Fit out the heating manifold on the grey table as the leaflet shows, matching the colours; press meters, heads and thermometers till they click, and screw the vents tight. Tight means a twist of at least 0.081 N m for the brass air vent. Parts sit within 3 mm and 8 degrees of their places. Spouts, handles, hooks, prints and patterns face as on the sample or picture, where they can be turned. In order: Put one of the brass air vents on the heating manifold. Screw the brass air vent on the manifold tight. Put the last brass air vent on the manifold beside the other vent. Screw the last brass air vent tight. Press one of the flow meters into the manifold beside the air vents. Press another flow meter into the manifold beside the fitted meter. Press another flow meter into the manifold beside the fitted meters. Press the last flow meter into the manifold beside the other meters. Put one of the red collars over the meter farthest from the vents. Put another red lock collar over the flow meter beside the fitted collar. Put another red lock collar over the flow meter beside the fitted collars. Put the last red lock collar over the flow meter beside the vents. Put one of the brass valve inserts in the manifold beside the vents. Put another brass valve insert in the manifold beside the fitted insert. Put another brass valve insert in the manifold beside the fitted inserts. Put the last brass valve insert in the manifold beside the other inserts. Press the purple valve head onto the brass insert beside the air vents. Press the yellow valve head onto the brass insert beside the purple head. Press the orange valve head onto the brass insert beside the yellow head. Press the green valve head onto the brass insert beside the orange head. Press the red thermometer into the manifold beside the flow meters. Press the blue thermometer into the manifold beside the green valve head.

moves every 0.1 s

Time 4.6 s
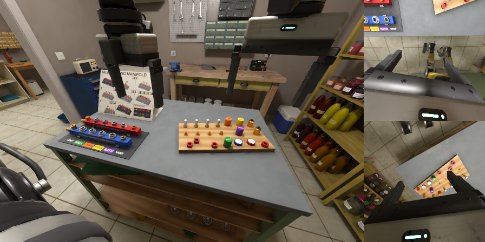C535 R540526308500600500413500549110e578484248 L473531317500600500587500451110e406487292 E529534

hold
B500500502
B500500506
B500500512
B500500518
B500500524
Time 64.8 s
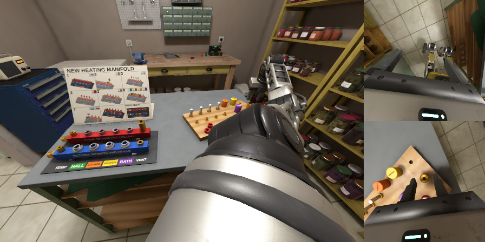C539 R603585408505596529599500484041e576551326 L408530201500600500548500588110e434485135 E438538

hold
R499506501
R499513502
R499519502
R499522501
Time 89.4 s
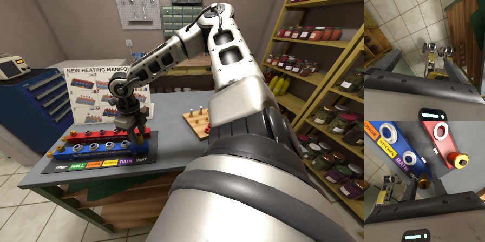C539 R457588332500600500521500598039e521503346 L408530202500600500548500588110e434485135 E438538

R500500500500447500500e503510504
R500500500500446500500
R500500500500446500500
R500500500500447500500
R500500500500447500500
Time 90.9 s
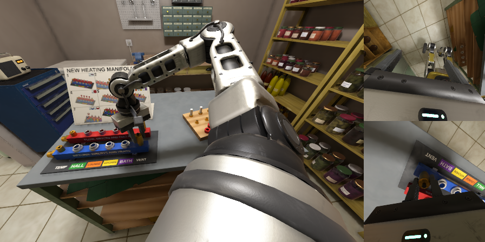C539 R457588332500600500430500429027e523510349 L408530202500600500548500588110e434485135 E438538

R500500500500541500500
R500500500500549500495e501498500
R500500500500552500500
R500500500500553500500
R499500500500554500500
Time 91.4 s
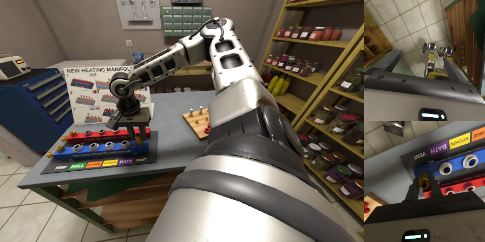C539 R457588332500600500400500509027e523508348 L408530202500600500548500588110e434485135 E438538

R499500500500554500500e499497499
R499500500500553500500
R498500500500553500500
R498499500500553500500
R498499500500553500500
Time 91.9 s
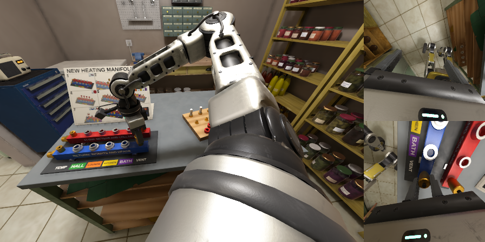C539 R457588332500600500454500589027e522505347 L408530201500600500548500588110e434485135 E438538

R498499501500553500500e498495498
R497499501500554500500
R497499501500554500500
R497499501500553500500
R497499502500553500500e497494497
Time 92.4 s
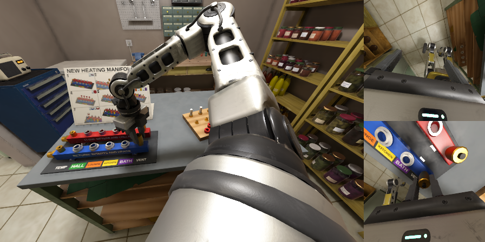C539 R457588332500600500550500587027e520501345 L408530202500600500548500588110e434485135 E438538

R497499502500553500500
R498499502500554500500
R498499502500554500500
R498499503500553500500e496492496
R498499503500551500500
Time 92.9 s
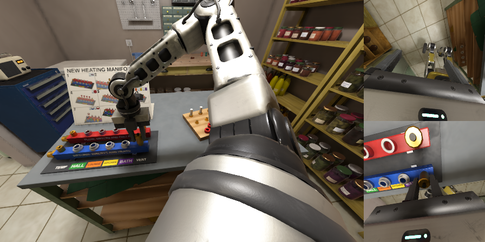C539 R457588332500600500600500504027e518497343 L408530202500600500548500588110e434485135 E438538

R499499503500541500500
R499499503500529500500
R499499503500516500500
R499499503500507500500
hold
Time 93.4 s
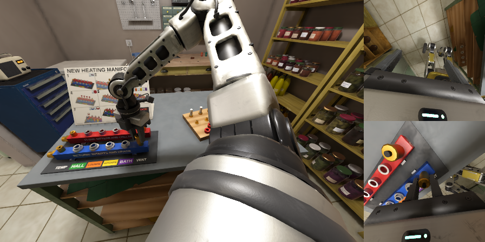C539 R457588332500600500591500459027e517494341 L408530202500600500548500588110e434485135 E438538

hold
R499499503500485500512
R499499503500469500500
R501500501500457500500
R501500500500450500500e507512507
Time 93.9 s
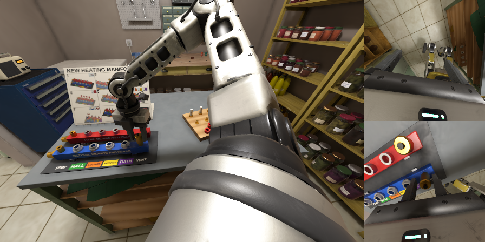C539 R457588332500600500599500487039e518496342 L408530201500600500548500588110e434485135 E438538

R500500499500447500500
R500500500500446500500
R500500500500445500500
R500500500500445500500
R500500500500446500500e504510505
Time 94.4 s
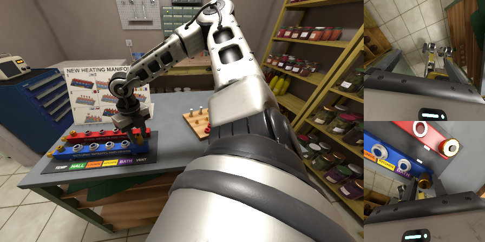C539 R457588332500600500556500583039e520501345 L408530201500600500548500588110e434485135 E438538

R500500500500446500500
R500500500500446500500
R500500500500446500500
R500500500500446500500
R500500500500446500500e503508503
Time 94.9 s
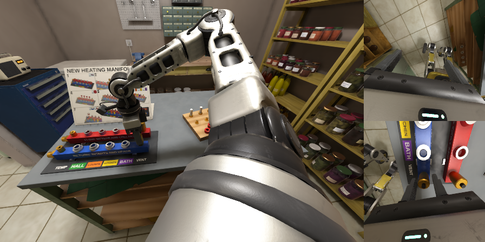C539 R457588332500600500459500591039e522505347 L408530202500600500548500588110e434485135 E438538

R500500500500446500500
R500500500500446500500
R500500500500446500500
R500500500500445500500
R500500500500445500500e503508503
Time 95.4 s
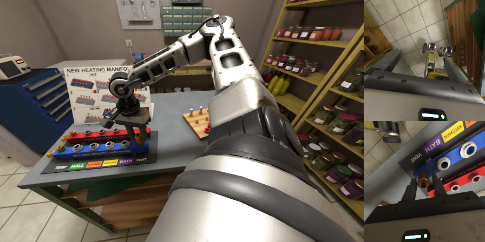C539 R457588332500600500401500513039e523507348 L408530201500600500548500588110e434485135 E438538

R500500500500448500500
R500501500500459500500
R500500500500473500484
R500500500500498500500
R500500500500521500500
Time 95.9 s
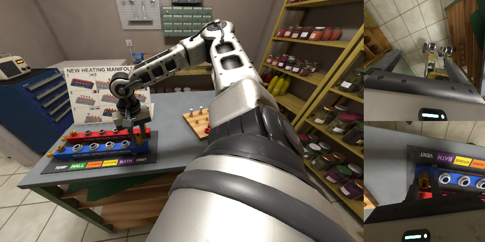C539 R457588332500600500410500456027e523510349 L408530202500600500548500588110e434485135 E438538

R500500500500536500500
R500500500500544500495e499498499
R499500500500548500500
R499500500499549500500
R499500499499550500500
